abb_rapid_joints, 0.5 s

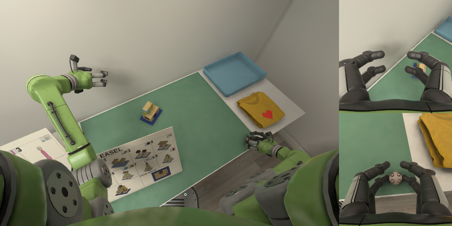R joints 64 -6 44 30 77 -90 10, 417 -464 31, 67 32 -67, 43 -90 0, 20, tips 19 -19 146, 18 18 146, -18 23 147, -18 -23 147. L joints 30 -15 54 88 66 -100 85, 588 321 359, 79 -21 -58, -26 -96 -1, 43, tips 18 30 131, 18 -29 130, -18 -29 131, -18 29 130. Torso joints 798. Base. Head 0 60. Camera 99 -1 866, 50 0 -87, 0 -100 0
T_ROB_R: MoveAbsJ [64.3,-6.2,44.1,30.5,76.9,-89.9,10.3], vmax, fine, tool0;
T_ROB_R: g_MoveTo 20.5;
T_ROB_R: Set_thumb [18.5,-18.8,145.7];
T_ROB_R: Set_index [18.4,17.7,145.5];
T_ROB_R: Set_middle [-18.4,22.6,146.9];
T_ROB_R: Set_ring [-18.4,-22.6,146.9];
T_ROB_L: MoveAbsJ [29.9,-15.3,54.2,87.7,66.1,-99.9,85.5], vmax, fine, tool0;
T_ROB_L: g_MoveTo 43.1;
T_ROB_L: Set_thumb [18.4,29.8,130.6];
T_ROB_L: Set_index [18.4,-29.2,130.3];
T_ROB_L: Set_middle [-18.4,-29.3,130.7];
T_ROB_L: Set_ring [-18.4,29.1,130.2];
Set_torso [798.3];
Set_base [0.0,0.0,0.0];
Set_head [0.1,60.0];

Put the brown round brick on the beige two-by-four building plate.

T_ROB_R: MoveAbsJ [64.3,-8.3,47.0,31.8,77.2,-91.7,12.7], vmax, fine, tool0;
T_ROB_R: g_MoveTo 25.5;
T_ROB_R: Set_thumb [18.5,-20.5,146.2];
T_ROB_R: Set_index [18.4,21.1,146.4];
T_ROB_R: Set_middle [-18.4,20.2,146.5];
T_ROB_R: Set_ring [-18.4,-19.3,146.7];
T_ROB_L: g_MoveTo 43.2;
T_ROB_L: Set_thumb [18.4,30.1,130.6];
T_ROB_L: Set_index [18.4,-29.4,130.3];
T_ROB_L: Set_middle [-18.4,-28.8,130.8];
T_ROB_L: Set_ring [-18.4,29.3,130.3];
Set_base [0.0,-0.1,0.0];
